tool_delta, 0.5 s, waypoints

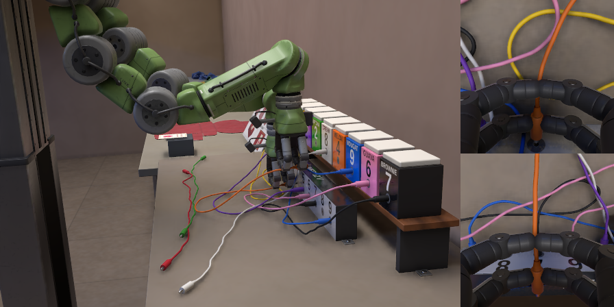R 126 326 1115, 2 100 1, -12 -1 99, 0, tips 19 -8 131, 18 5 131, -18 11 130, -18 -11 130. L 116 423 1286, 2 100 0, -12 0 99, 0, tips 19 6 130, 18 -3 130, -18 -11 130, -18 11 130. Base. Camera 447, -1 24 97, 100 5 0

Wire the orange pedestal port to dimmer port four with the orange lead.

R501500500500500500500t500521483i500471473m500471476r500529476 L486500498500500500500t499480484i500529473m500529476r500471476 B500500500
